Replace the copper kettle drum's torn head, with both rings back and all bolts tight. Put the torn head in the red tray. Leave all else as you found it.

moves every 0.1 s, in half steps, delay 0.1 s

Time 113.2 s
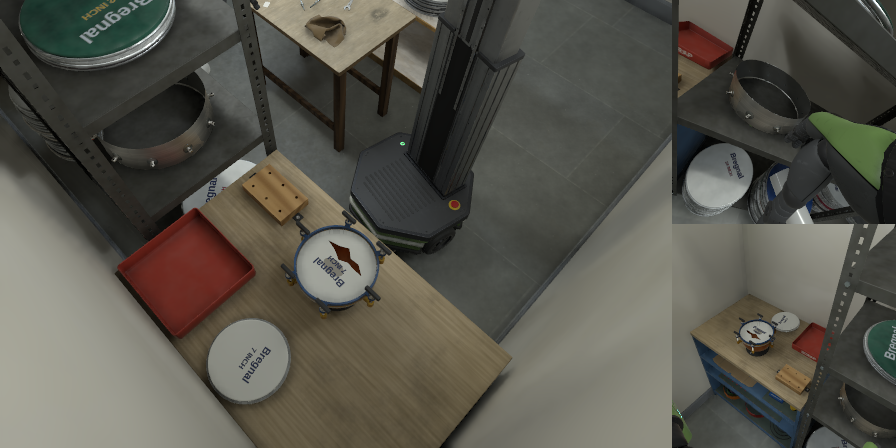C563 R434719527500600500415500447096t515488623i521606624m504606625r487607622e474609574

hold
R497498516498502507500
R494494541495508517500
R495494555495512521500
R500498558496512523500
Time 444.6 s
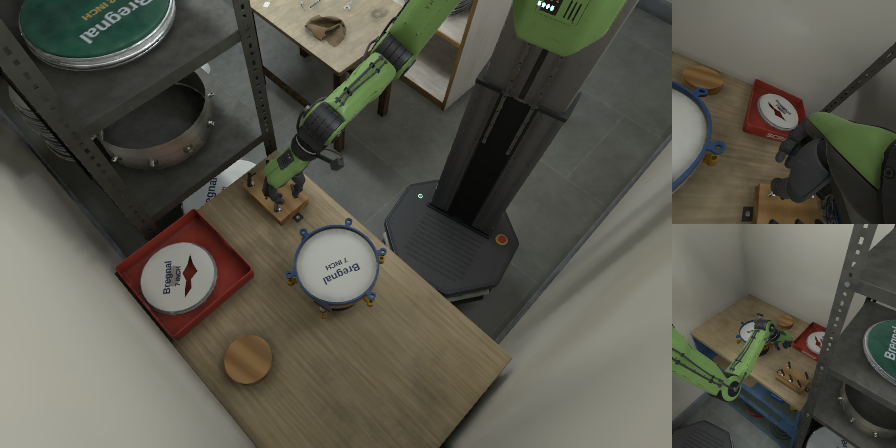C563 R474736391502600500406502466021t515529624i523565625m506565625r490540566e537694461

R473552589501524502500
R475548588501522502500
R478550578501516502500
R481552564499510503500
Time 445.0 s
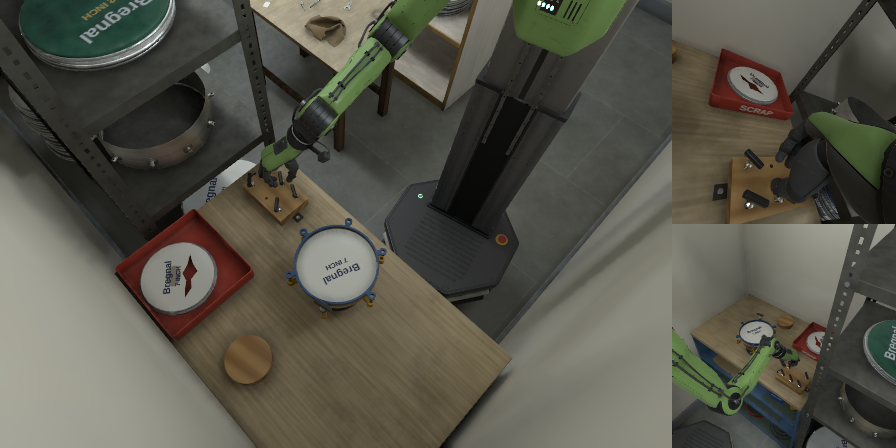C563 R468748409501600500402501482021t515529624i523565625m506565625r490540566e535693474

R488552538501500502500
R497548516501490502500
R501530502
hold
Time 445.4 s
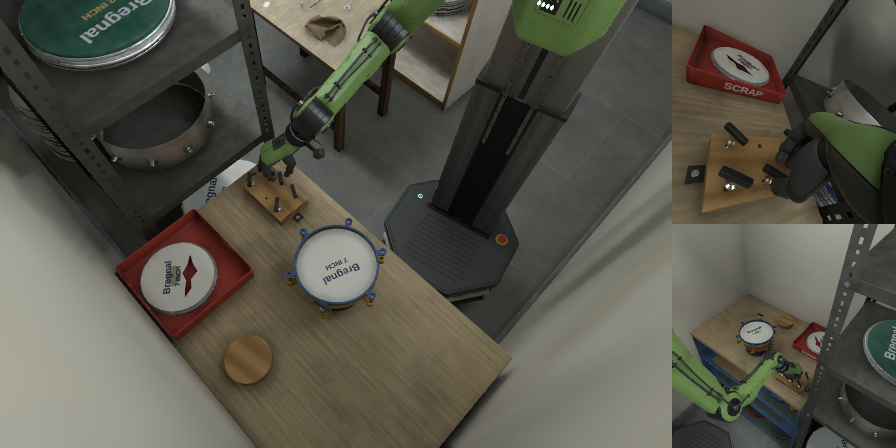C563 R466759418500600500401500483021t515529624i523565625m506565625r490540566e536692478

R499500498500500500500
hold
Rt500504500i500497500m500496500
Ri500496500
Rt500504500m500496500
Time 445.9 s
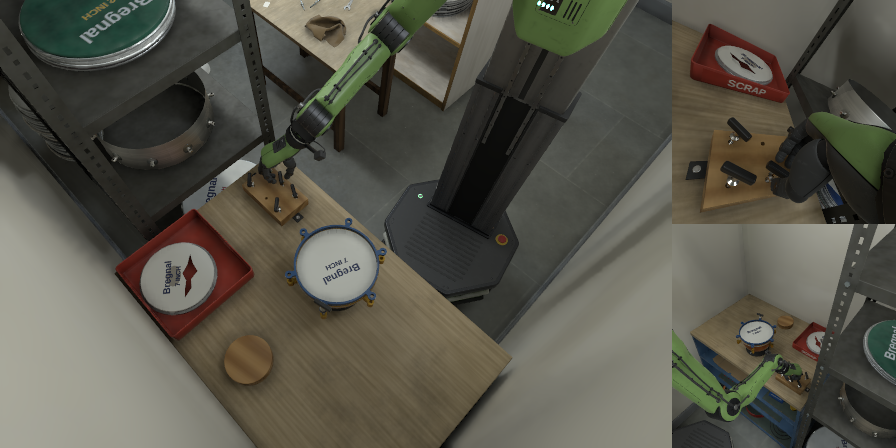C563 R466760418500600500402500482020t515529624i523564625m506564625r490540566e536692478

Rt500504500i500496500m500496500
Ri500496500m500496500
Rt500504500i500496500m500495500
Rt500504500i500496500m500495500
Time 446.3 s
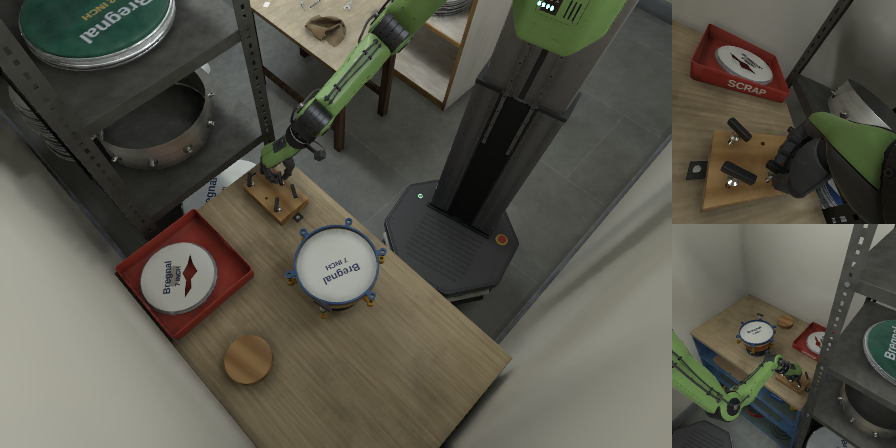C563 R466760418500600500402500482009t515535624i524559625m506559625r490540566e536692478

Rt499500500i500499500m501500500
Rt500509497i499497499m500497498r500500499
Rt502517493i498493497m499493496r500500497
R500498500t503523491i498490496m499490495
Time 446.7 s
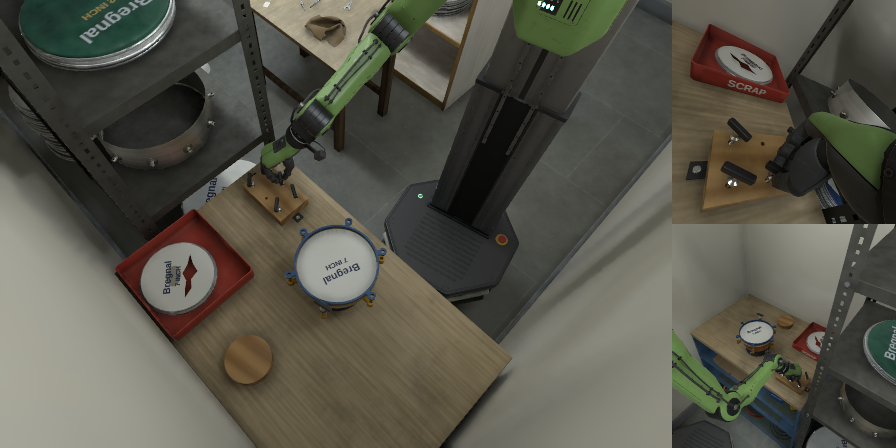C563 R466760418500600500402500482008t515534625i524557625m507557626r490540566e536692478

R502488499500502500500t502521492m499490495r500500497
R502476499500506500500i498489496m499489495r500500497
R502466499500508500500
R504460499500508500500r500500497
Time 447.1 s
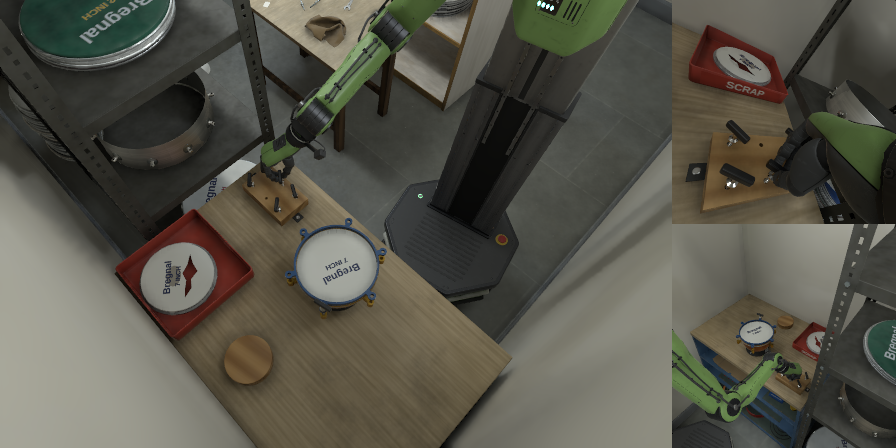C563 R466758418500600500401500484005t515537624i523557625m506557625r490540561e536692479

R503456497500510500500
R502456499500512500500r500501497
R502472499
R502490499
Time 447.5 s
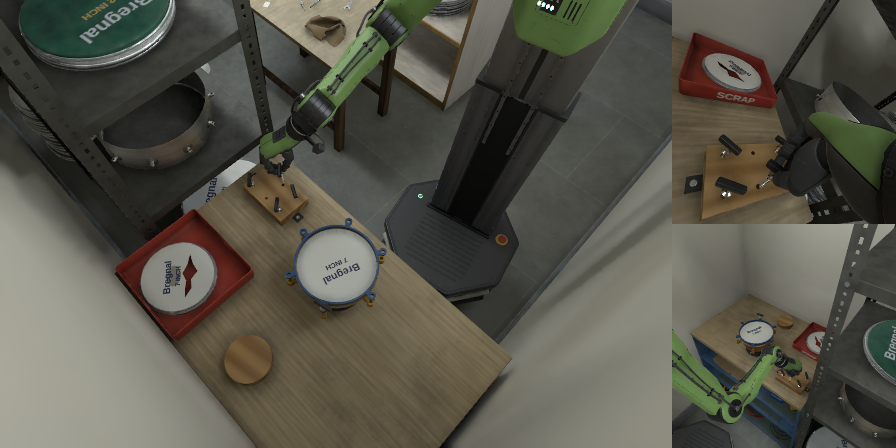C563 R466749418500600500400500491004t515537624i523557625m505556625r490541558e535691481

Rm500490495r500501499
hold
R499494498500502500500
R500466487500508500500
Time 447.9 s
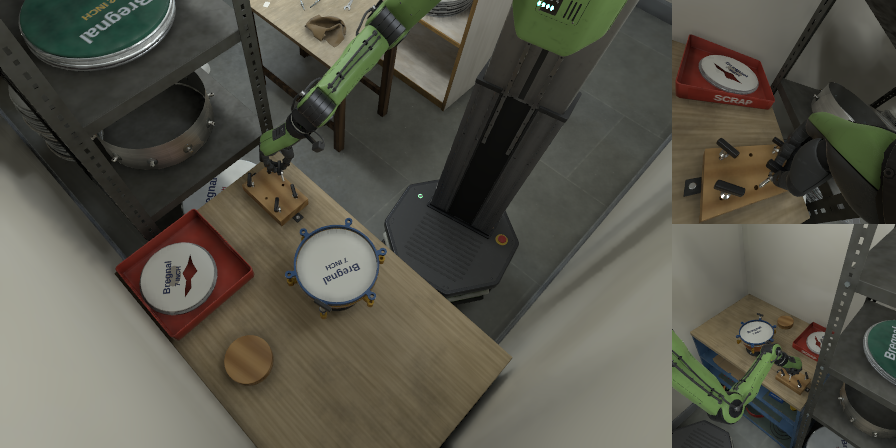C563 R466747418500600500400500492004t515537624i523557625m506556625r490542556e534691481

R502438471501510497500
R505442438501496497500
R510460411501478496500
R512468398501470497500
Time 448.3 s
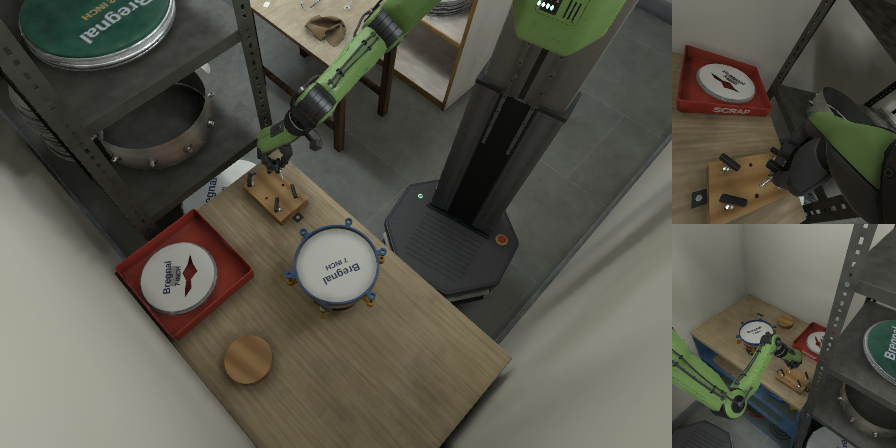C563 R467738412501600500400501495004t515537624i523557625m506556625r490542556e532691475

R513466397499468498500
R514462399500468500500
R515458401498468501500
R517456400498468501500
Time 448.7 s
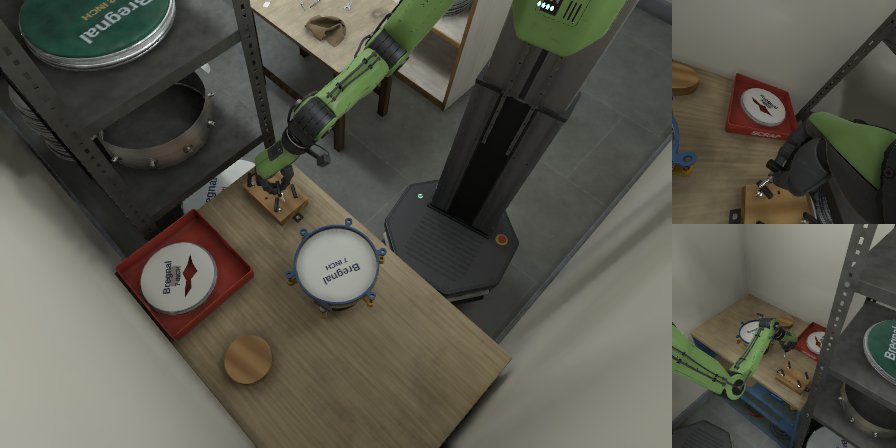C563 R469731390503600501404503472004t515537624i523557625m506556625r490542556e533692458

R517458400499468503500
R514468399499468503500
R513476395499470503500
R515486395498470501500
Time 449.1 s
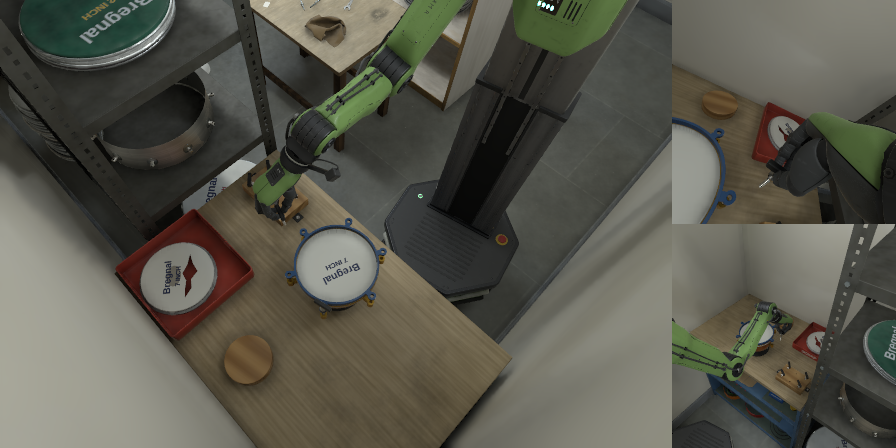C563 R472722369501600501413501450004t515537624i523557625m506556625r490542556e533689441

R517494396498472501500
R517502406497474503500
R515508424494476507500
R509506456496486506500
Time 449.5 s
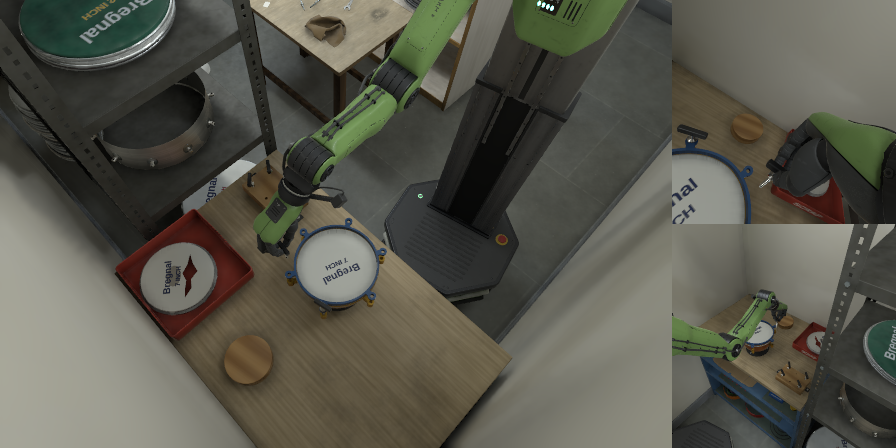C563 R475721347500600500426500433004t515537624i523557625m506556625r490542556e534683424

R503502486
hold
R503500501498500501500
hold
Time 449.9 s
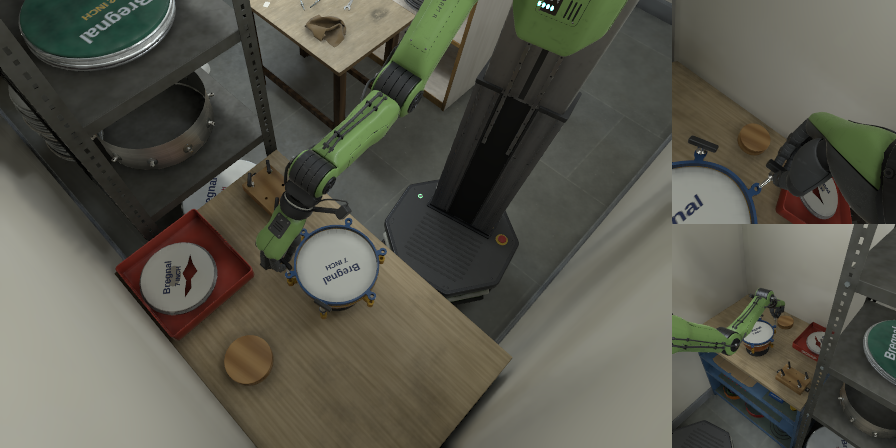C563 R476722342498600498430497428004t515537624i523557625m506556625r490542556e535681420

hold
R498508501t501520492r500501499
R497516503
R499520503
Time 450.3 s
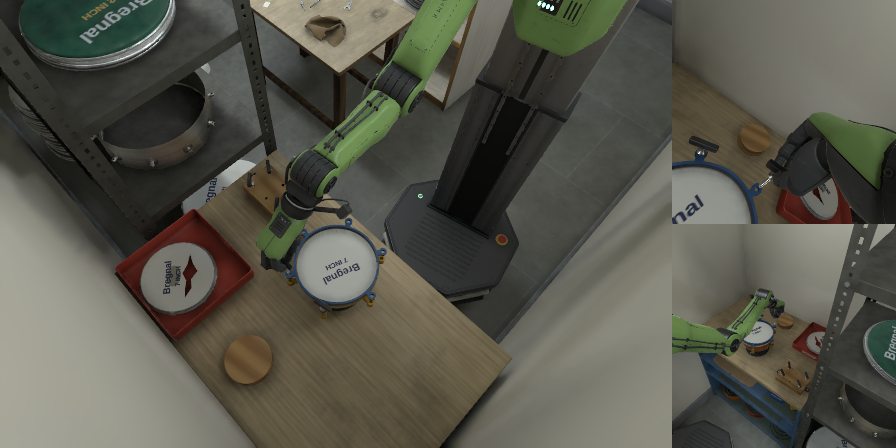C563 R476722342497600498430497428004t515537624i523557625m506556625r490543556e535681421

R501520502
hold
hold
hold
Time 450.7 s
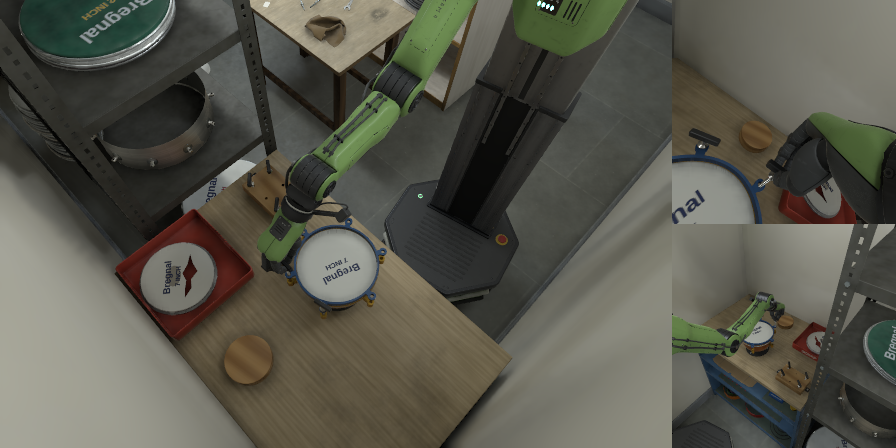C563 R476726342498600498430497428004t515537624i523557625m506556625r490543555e535682421

R500500500
R500502500
R500514500
R500526500
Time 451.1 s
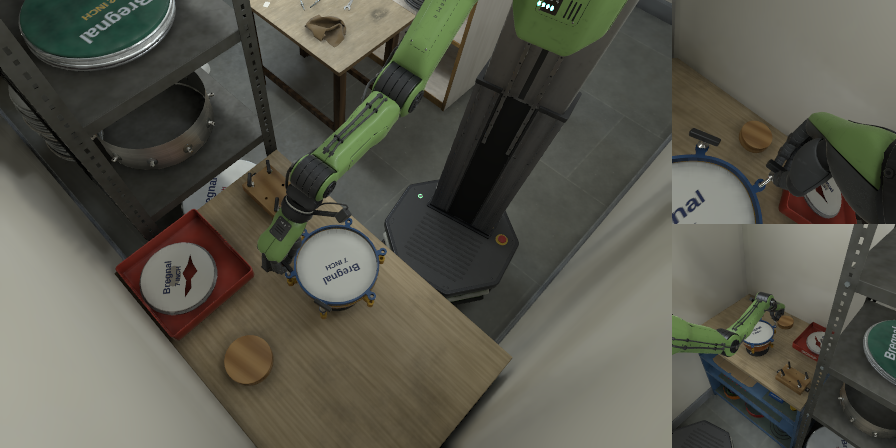C563 R476726342497600498430497428004t515537624i523557625m506556625r490543555e535682421

R501530502
R501528502
R501526502
R501518502
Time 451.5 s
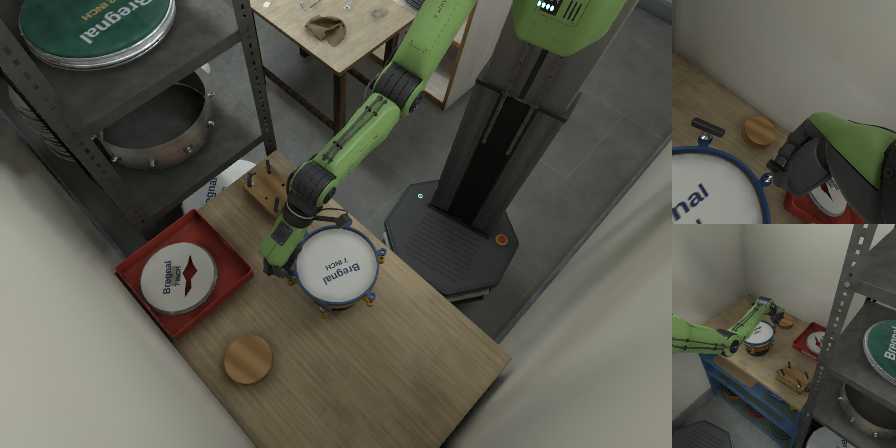C563 R476732342498600498430497428004t515537624i523557625m506556625r490543555e536682421

R500508500
R500504500
hold
hold
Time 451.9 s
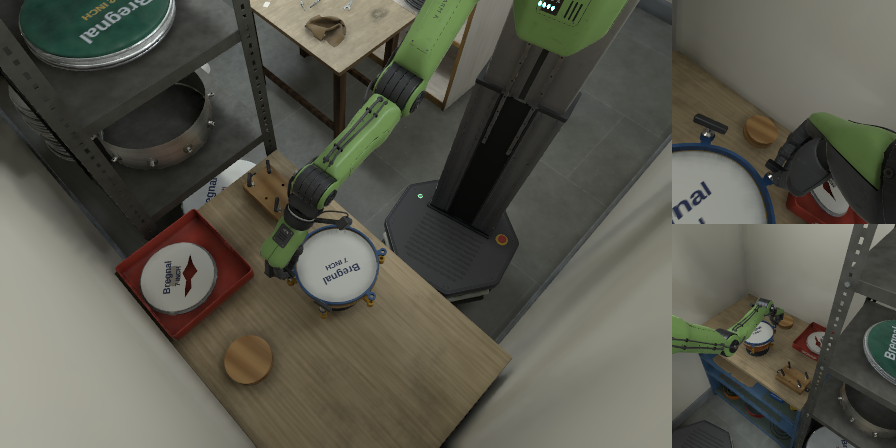C563 R476734342498600497431496428004t516537624i523557625m506556625r490543555e536682421

Rt499510497i500494498m500495498
Rt499500500i500500501m500499500
Rt500499500i500502500m500502500
Rt500498500i499503500m500503500
Rt500497499i499504499m500504499
Rt500494500i500506500m500506500r500499503
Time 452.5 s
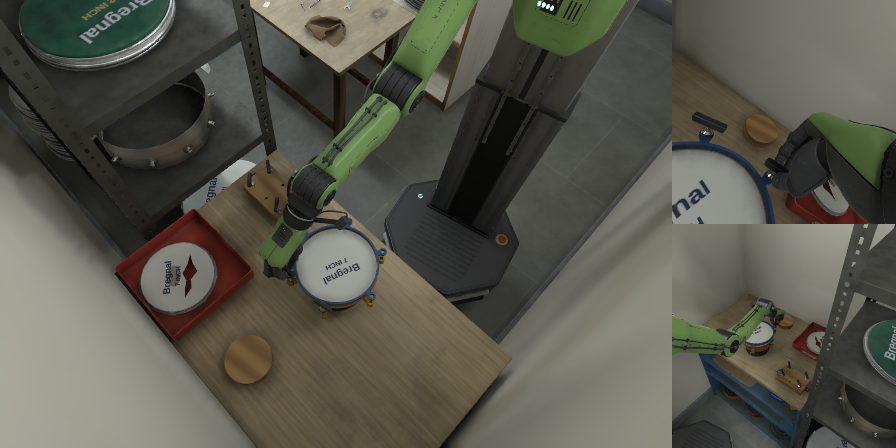C563 R476735342498600498430497428010t516534624i523559626m506559625r490543555e536682421

Rm500506500r500499505
Ri501503500r500499505
Rt499499500r500499505
Rr500499505
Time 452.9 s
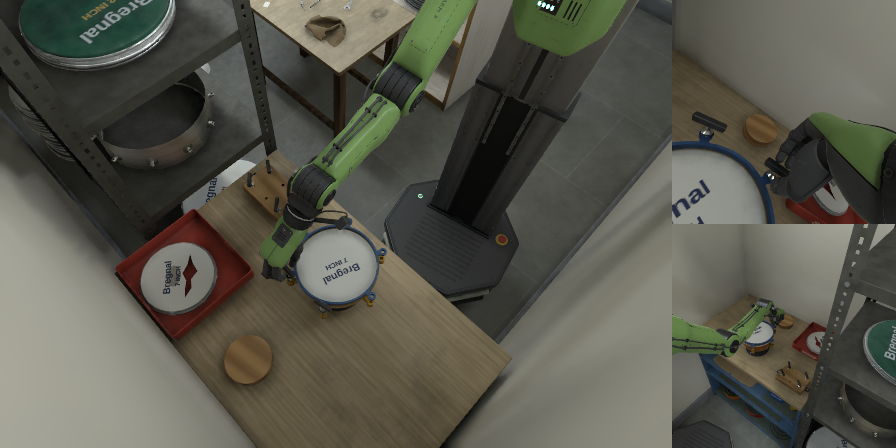C563 R476735342498600498430497428021t516529624i523565625m506565625r490542561e536682421

R500480500502500499500r500499504
R498446501503502497500t500499500r500499503
R489436521503510497500
R474458558503520497500
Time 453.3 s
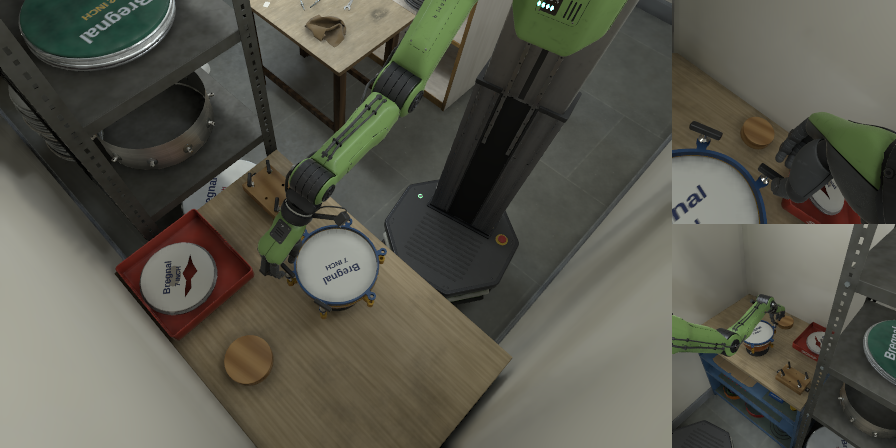C563 R475727343499600499429498429021t515529624i523565625m506565625r490540566e535682421

R466490587502528495500
R462508595501532496500
R462522595501532497500
R463534590503532497500
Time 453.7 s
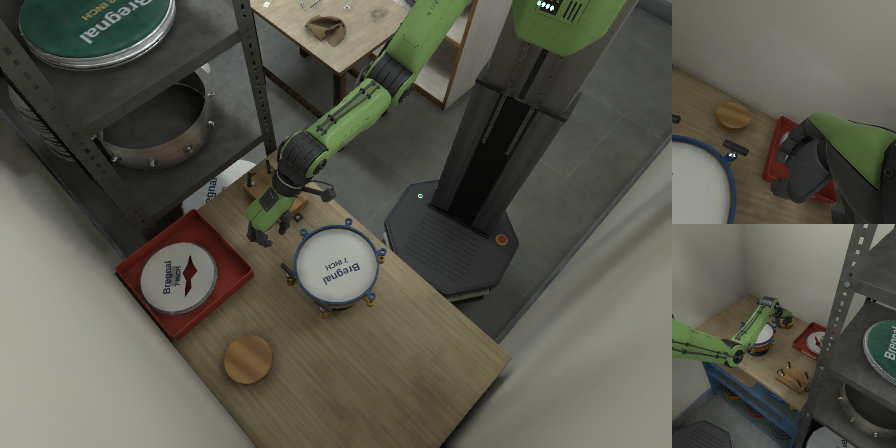C563 R468726361501600500416501446022t515528624i523565625m506565625r490540566e532685431

R464540588503532497500
R464542588501532497500
R463542590501532497500
R462540593501534497500
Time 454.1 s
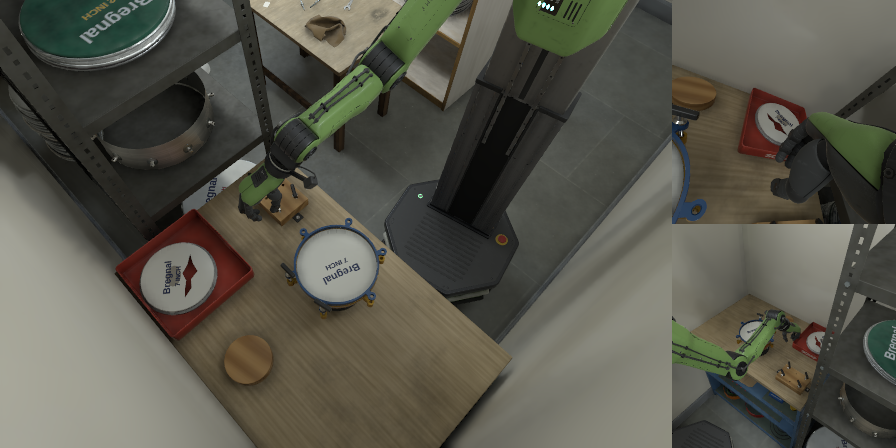C563 R461734379504600500406504467022t515528624i523565625m506565625r490540566e529688444

R463534592502534499500
R466530593503532501500
R465528596501532502500
R465524596501532504500
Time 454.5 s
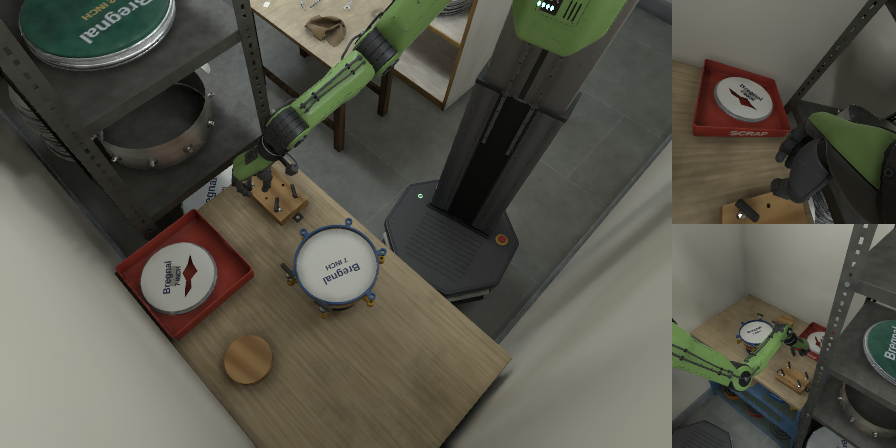C563 R454742399504600500401504491022t515528624i523565625m506565625r490540566e526688455

R466520598501532504500
R466516600500530506500
R475510577500524506500
R488502538
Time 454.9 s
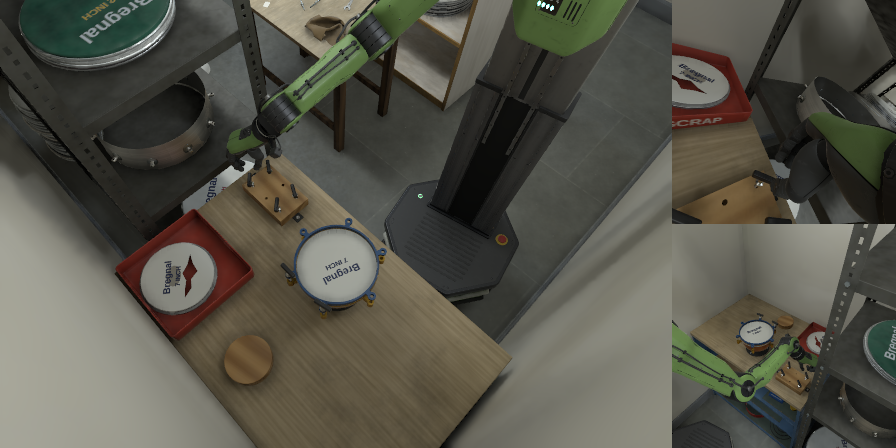C563 R446746420501600500401501514022t515528624i523565625m506565625r490540566e524686467

R497498510
hold
hold
R497516486500490500500
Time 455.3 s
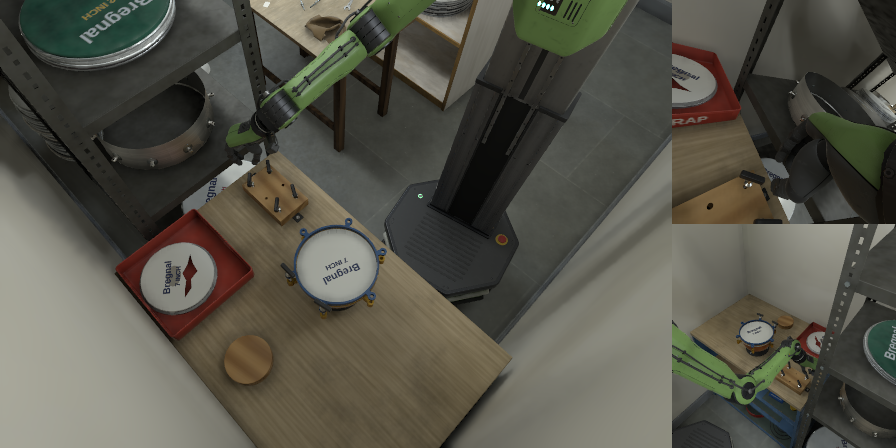C563 R446746422500600500401500516022t515528624i523565625m506565625r490540566e523686469

R497534474500478500500
R499544473500476500500
R499546481500480500500
R499544492500484500500
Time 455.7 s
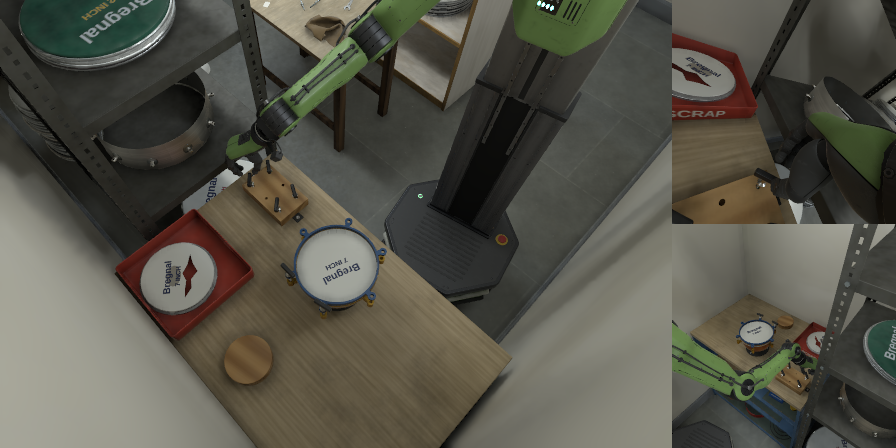C563 R445753418500600500400500503022t515528624i523565625m506565625r490540566e524686465

R502540499500488500500
R501524502
hold
hold
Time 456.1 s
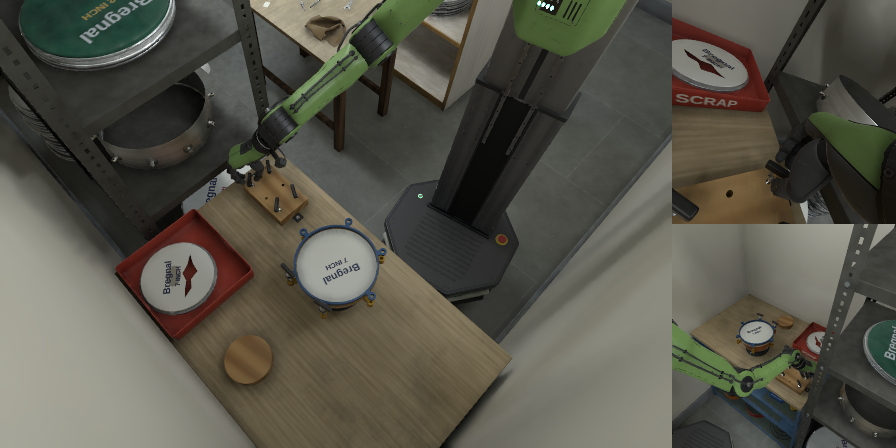C563 R445760417500600500400500496022t515528624i523565625m506565625r490540566e524687462

hold
Rt500505500i500495500m500496500
hold
Ri500495500m500496500
Rt500504500i500495500m500496500
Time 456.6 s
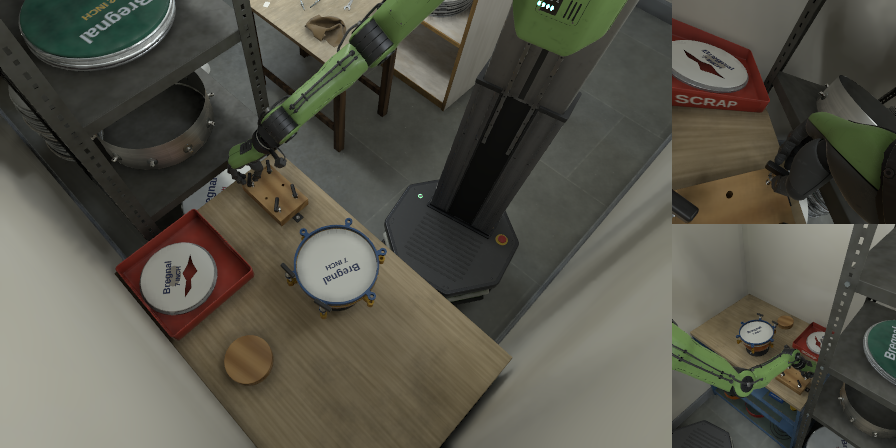C563 R445760417500600500400500496014t515532624i523561625m506562625r490540566e524687462

Rt500504500i500495500m500496500
Rt500504500i500495500m500496500
Rt500499500i500499500m500496500
Rt500501499i500498499m501500500
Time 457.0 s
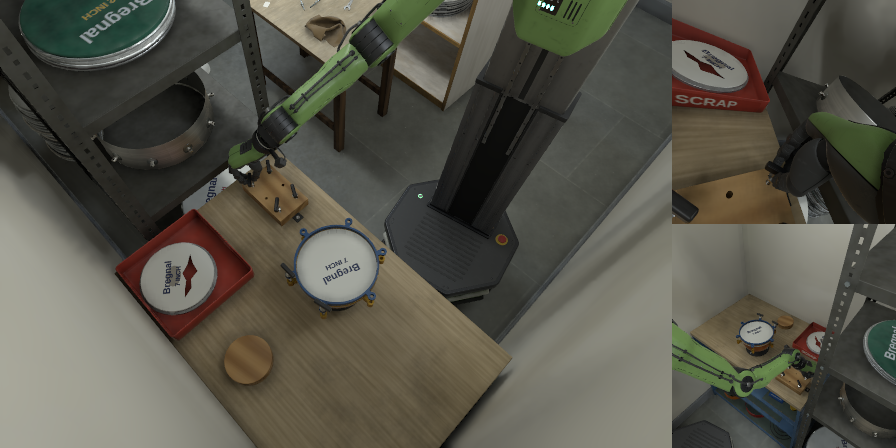C563 R445760417500600500400500496008t515534625i524556626m506558625r490540566e524687462

Rt501511497i499495498m500498499r500500499
Rt502520494i498491497m500494497r500500497
Rt503524491i498489496m499490495
Rt503522491i498488495r500500497
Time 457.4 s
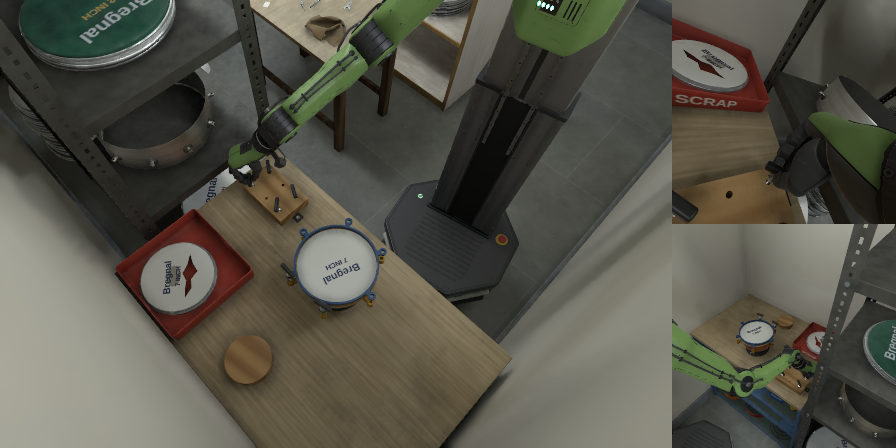C563 R445760417500600500400500496005t515537624i524556626m507558625r490540564e524687462

R502494499t503522491i497487495m499489494r500500497
R500482500500504500500
R502470499500508500500i497488495m499489495r500500497
R504464501500508500500
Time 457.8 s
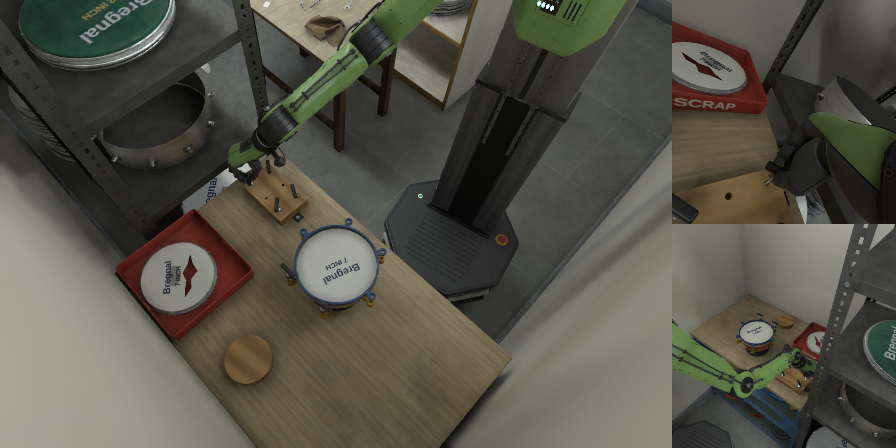C563 R445758417500600500400500498004t515537624i523556626m506557625r490540561e525687463

R506458500500510500500r500501497
R504454499500512500500
R502462499500510500500
Rr500501498
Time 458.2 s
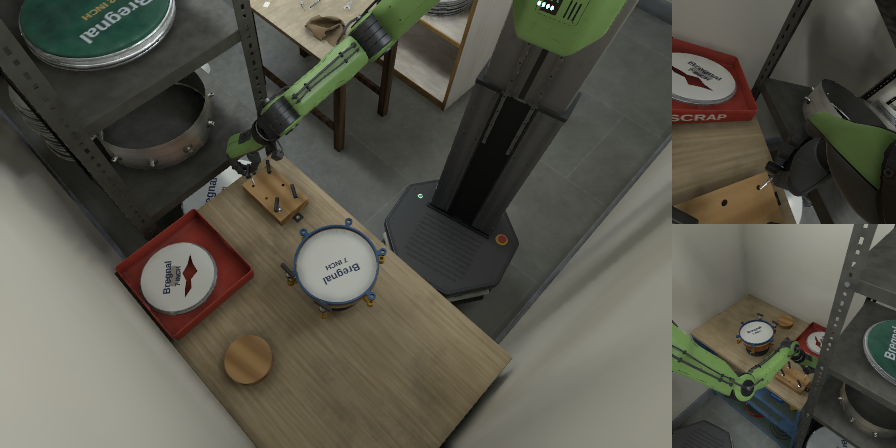C563 R446748417500600500400500506004t515537624i523555625m506557625r490541557e524687466

hold
hold
hold
R507466491500506500500
R518438480501508497500
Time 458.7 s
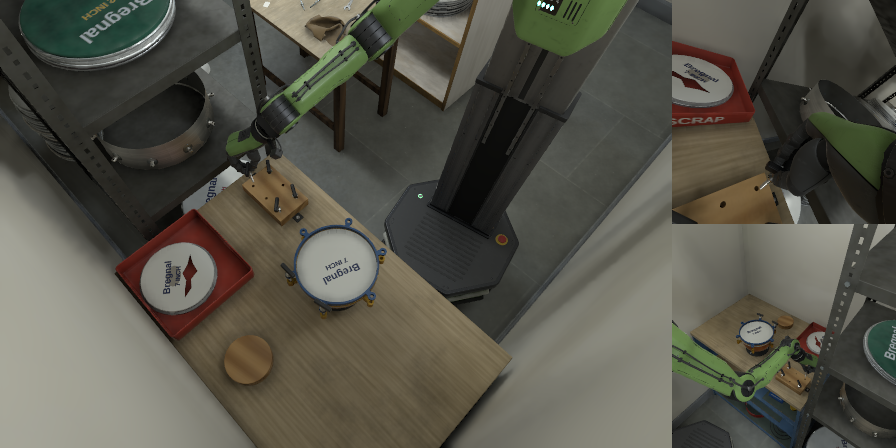C563 R446748417500600500400500507004t515537624i523555625m506557625r490542556e524686467

R541446461501494497500
R562472443501478496500
R574482435501468496500
R577480436501466497500
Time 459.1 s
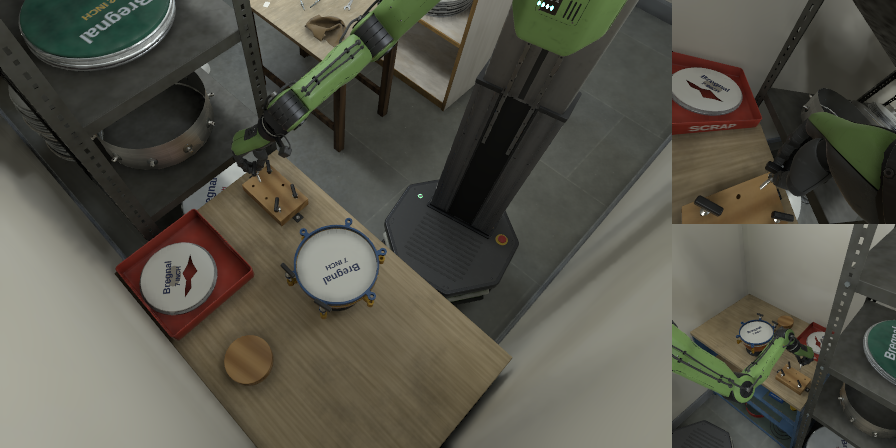C563 R454738410502600501400502503004t515537624i523555625m506557625r490542556e526688466

R580476439501466497500
R583474442501466497500
R583468446499466498500
R584466450498466501500
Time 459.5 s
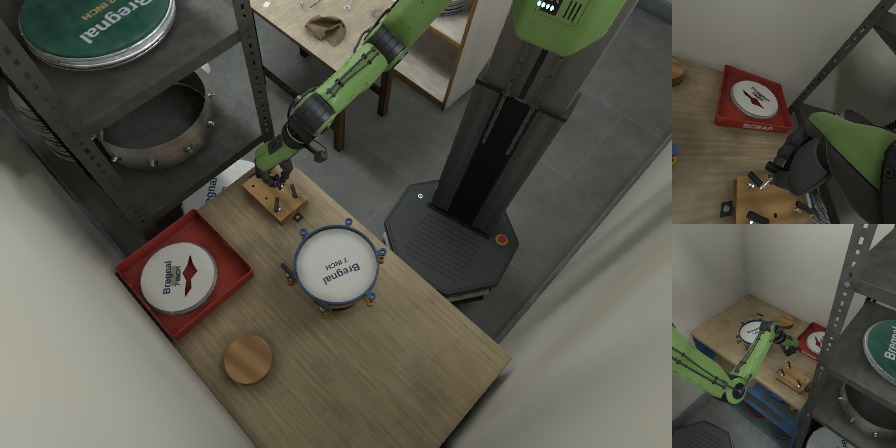C563 R470733397503600502403503478004t515537624i523555625m506557625r490542556e533692464

R583462455498466501500
R585462458498466501500
R582466462496466501500
R580474462498466501500
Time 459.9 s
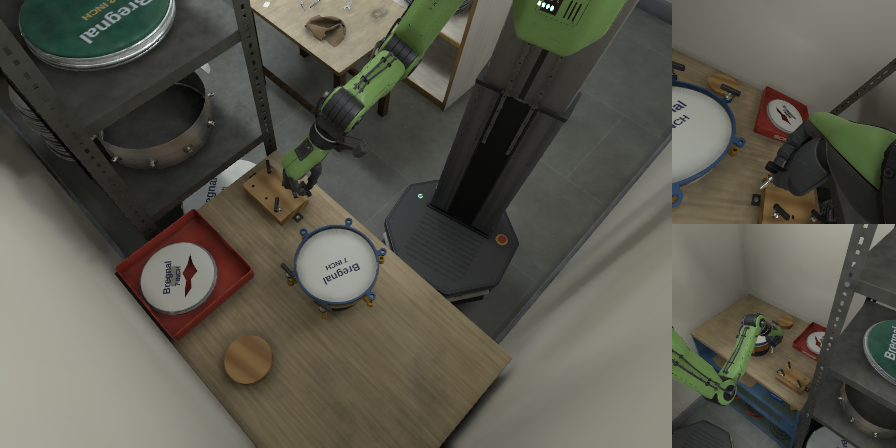C563 R487724388502600501411502454004t515537624i523555625m506557625r490542556e542697461

R577482459498466501500
R572490459498468501500
R561502463494474502500
R547510470491480503500
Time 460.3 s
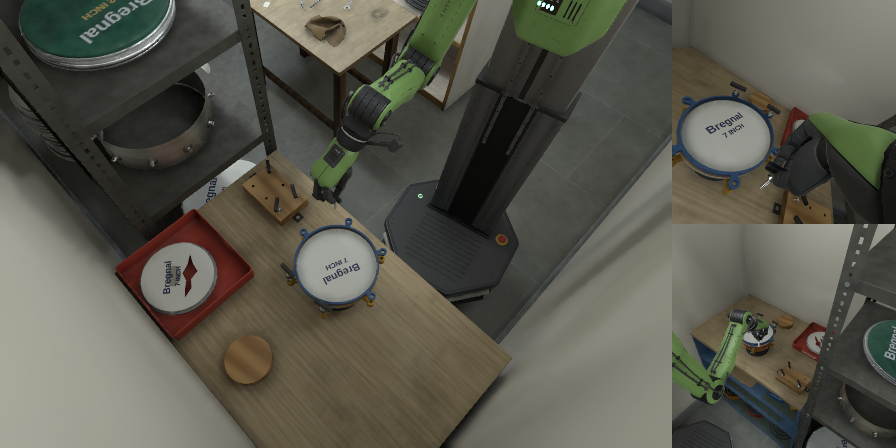C563 R503720380500600500426500433004t515537624i523555625m506557625r490542556e553700456

R527510481492490503500
hold
R501502497497500499500
hold
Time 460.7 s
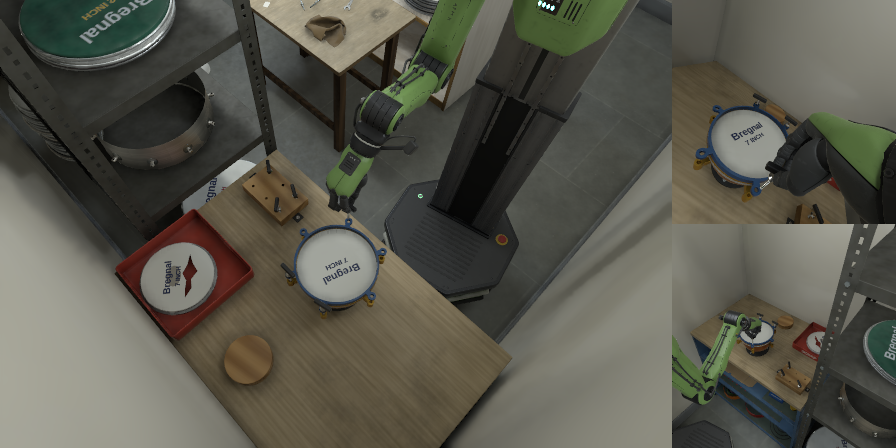C563 R509721375498600495432495427004t515537624i523555625m506557625r490542556e559701455

R502500499
R503498501500500500500
hold
R499504503
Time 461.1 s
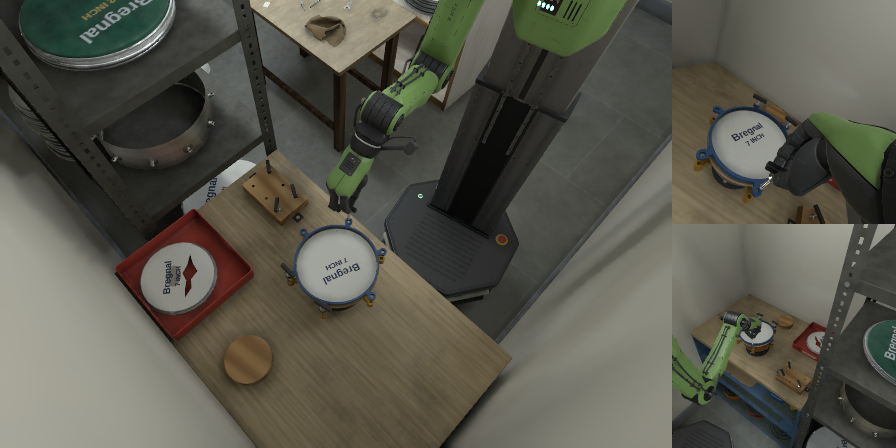C563 R510722375499600495432495427004t515537624i523555625m506557625r490542556e560701456

R499512503
R499516503
R501518502
R500514500
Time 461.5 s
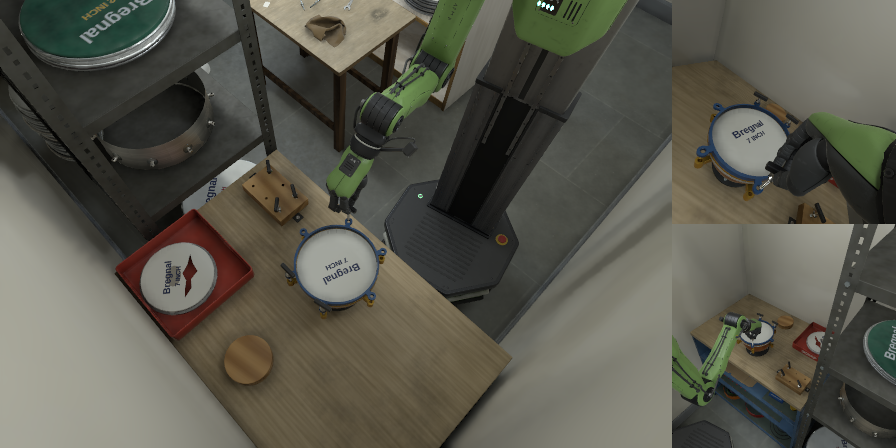C563 R509724376499600495432495427004t515537624i523555625m506557625r490542556e560702457

R500508500
hold
hold
hold
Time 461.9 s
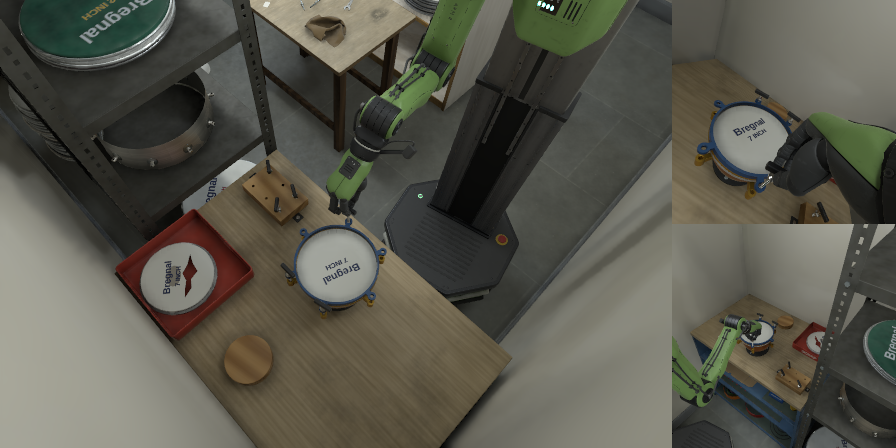C563 R509726376499600495432495427004t515537624i523555625m506557625r490542556e560702457

R500512500
R500526500500498500500
R502532499
R502530499
